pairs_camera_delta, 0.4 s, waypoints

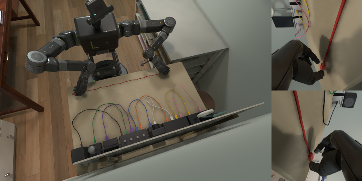R -432 13 1050, -78 46 43, 30 87 -39, 13, tips 15 27 124, 15 67 126, 7 44 75, -10 40 66, -22 39 60. L 251 -159 1174, 71 8 70, -29 -87 39, 10, tips 15 -29 125, 15 -63 125, 6 -44 74, -10 -40 66, -22 -39 59. Base. Camera 997, 6 -43 -90

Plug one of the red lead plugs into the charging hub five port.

R: position x=-1 y=+4 z=+8 rotation rx=+0.0 ry=+0.1 rz=-0.1 grip=+1 thumb thumb_x=+0 thumb_y=+0 thumb_z=+0 index index_x=+0 index_y=+0 index_z=+0 middle middle_x=-1 middle_y=+0 middle_z=+0 ring ring_x=+0 ring_y=+0 ring_z=+0 little little_x=+1 little_y=+0 little_z=+0 | L: position x=-1 y=+3 z=+8 grip=+1 thumb thumb_x=+0 thumb_y=+0 thumb_z=+0 index index_x=+1 index_y=+0 index_z=+0 middle middle_x=+0 middle_y=+0 middle_z=+0 ring ring_x=+0 ring_y=+0 ring_z=+0 little little_x=+0 little_y=+0 little_z=+0 | base forward=+0 left=+0 turn_left=+0.0
